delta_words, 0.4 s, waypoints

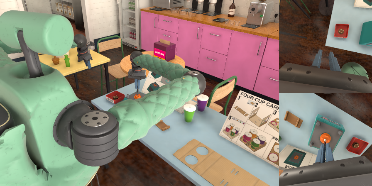R -22 738 1319, 0 100 0, -99 0 17, 4. L -365 634 1443, 8 95 31, 63 20 -75, 24. Base. Camera 946, -1 51 86, 100 1 0

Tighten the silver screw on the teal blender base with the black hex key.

R down 16 away 2 close 4 B500500500
